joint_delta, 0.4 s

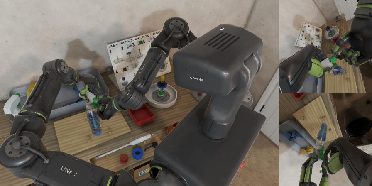R joints 116 12 -115 121 50 -68 -57, 485 20 1083, 99 13 -9, -11 16 -98, 0, tips 17 40 105, 20 51 108, 6 44 69, -10 41 61, -21 40 55. L joints 97 26 -88 77 117 -67 -39, 521 22 1088, 1 1 -100, -4 100 1, 22, tips 15 -27 124, 20 -64 125, 4 -63 125, -12 -62 122, -28 -60 109. Torso joints 453. Base. Camera -39 350 1694, 48 -55 -68, -75 -67 1

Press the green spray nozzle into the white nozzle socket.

R496501497478500514484501t503519489i503484488m500500497r500501497l500500498 L500507500521498505512485t500467487i500519493m501510496r500505498l501502500 B500500500
